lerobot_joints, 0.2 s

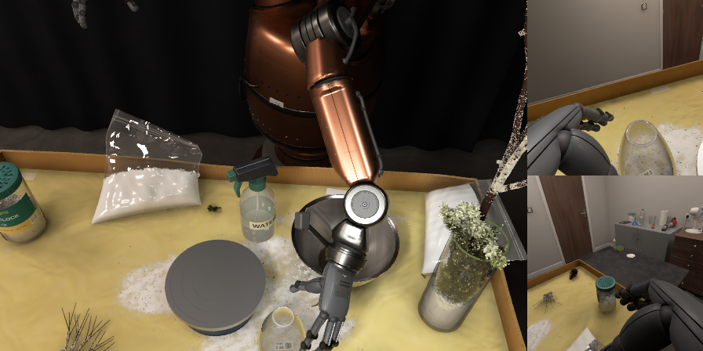R joints -22 18 -10 110 3 5 44, 550 -31 363, 21 72 -66, 92 -37 -11, 81, tips 13 -10 103, 18 89 104, 3 90 105, -11 90 102. L joints 16 69 -63 63 113 39 -42, 601 574 97, 48 -32 -82, -54 -84 1, 81, tips 13 17 100, 17 -93 103, 4 -97 102, -11 -97 98. Torso joints 244. Camera 876 816 834, -44 -52 -73, -76 65 0
{"right_j1.pos": -22.4, "right_j2.pos": 18.4, "right_j3.pos": -10.3, "right_j4.pos": 110.0, "right_j5.pos": 2.8, "right_j6.pos": 5.0, "right_j7.pos": 43.7, "right_grip.pos": 100, "right_thumb_x.pos": 12.5, "right_thumb_y.pos": -10.3, "right_thumb_z.pos": 103.3, "right_index_x.pos": 17.8, "right_index_y.pos": 89.0, "right_index_z.pos": 104.3, "right_middle_x.pos": 3.3, "right_middle_y.pos": 89.6, "right_middle_z.pos": 105.3, "right_ring_x.pos": -10.6, "right_ring_y.pos": 89.9, "right_ring_z.pos": 102.2, "left_j1.pos": 15.9, "left_j2.pos": 69.1, "left_j3.pos": -62.5, "left_j4.pos": 63.4, "left_j5.pos": 113.3, "left_j6.pos": 39.1, "left_j7.pos": -42.3, "left_grip.pos": 100, "left_thumb_x.pos": 12.5, "left_thumb_y.pos": 17.4, "left_thumb_z.pos": 99.6, "left_index_x.pos": 17.4, "left_index_y.pos": -92.8, "left_index_z.pos": 102.6, "left_middle_x.pos": 3.7, "left_middle_y.pos": -96.6, "left_middle_z.pos": 101.7, "left_ring_x.pos": -10.5, "left_ring_y.pos": -97.1, "left_ring_z.pos": 98.4, "t1.pos": 244.3}

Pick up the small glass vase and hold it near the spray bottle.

{"right_j1.pos": -22.4, "right_j2.pos": 18.4, "right_j3.pos": -10.3, "right_j4.pos": 110.0, "right_j5.pos": 2.7, "right_j6.pos": 4.9, "right_j7.pos": 43.8, "right_grip.pos": 100, "right_thumb_x.pos": 12.5, "right_thumb_y.pos": -10.3, "right_thumb_z.pos": 103.3, "right_index_x.pos": 17.8, "right_index_y.pos": 89.0, "right_index_z.pos": 104.3, "right_middle_x.pos": 3.3, "right_middle_y.pos": 89.6, "right_middle_z.pos": 105.3, "right_ring_x.pos": -10.6, "right_ring_y.pos": 89.9, "right_ring_z.pos": 102.2, "left_j1.pos": 17.6, "left_j2.pos": 72.8, "left_j3.pos": -60.6, "left_j4.pos": 59.5, "left_j5.pos": 115.3, "left_j6.pos": 36.5, "left_j7.pos": -42.8, "left_grip.pos": 100, "left_thumb_x.pos": 12.6, "left_thumb_y.pos": 17.7, "left_thumb_z.pos": 99.2, "left_index_x.pos": 17.4, "left_index_y.pos": -95.9, "left_index_z.pos": 100.6, "left_middle_x.pos": 3.8, "left_middle_y.pos": -96.5, "left_middle_z.pos": 101.8, "left_ring_x.pos": -10.6, "left_ring_y.pos": -96.9, "left_ring_z.pos": 98.5, "t1.pos": 244.3}
